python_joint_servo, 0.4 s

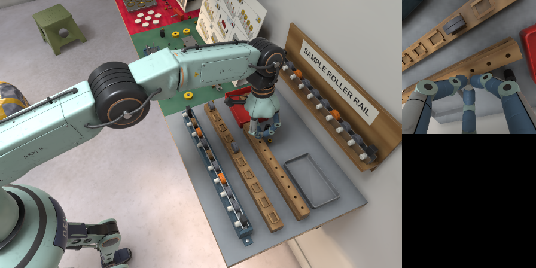R joints -3 66 30 -12 78 -23, 686 -9 93, -1 -19 -98, 88 47 -10, 8, tips 0 -12 146, 9 5 146, -11 7 146. Torso joints 272. Base. Camera 363 -402 778, 19 55 -81, 92 -39 -5
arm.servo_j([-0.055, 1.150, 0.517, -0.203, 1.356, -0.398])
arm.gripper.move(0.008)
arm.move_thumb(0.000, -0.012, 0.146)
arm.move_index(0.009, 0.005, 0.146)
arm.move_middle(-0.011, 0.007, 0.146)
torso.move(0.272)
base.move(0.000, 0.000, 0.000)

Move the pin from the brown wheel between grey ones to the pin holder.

arm.servo_j([-0.054, 1.166, 0.513, -0.203, 1.342, -0.395])
arm.gripper.move(0.000)
arm.move_thumb(0.000, -0.001, 0.140)
arm.move_index(-0.006, -0.003, 0.137)
arm.move_middle(0.003, -0.002, 0.137)
